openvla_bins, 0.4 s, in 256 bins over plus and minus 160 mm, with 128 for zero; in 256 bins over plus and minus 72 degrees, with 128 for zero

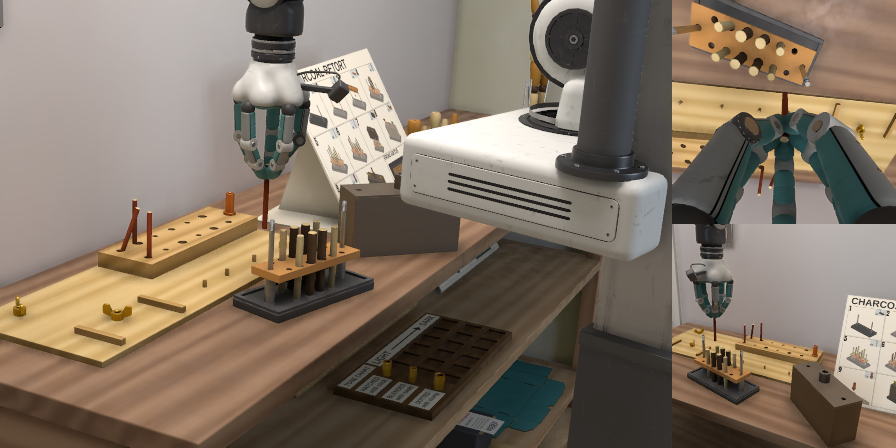R -94 -79 1554, -6 95 29, -96 2 -27, 3, tips 0 -8 147, 9 -2 147, 6 8 147, -6 8 147, -9 -2 147. Base. Camera 580, 6 -96 -29

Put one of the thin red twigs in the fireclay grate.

134 138 125 128 127 128 0 128 128 128 129 128 129 128 128 128 127 128 129 127 127 128 128 128 128
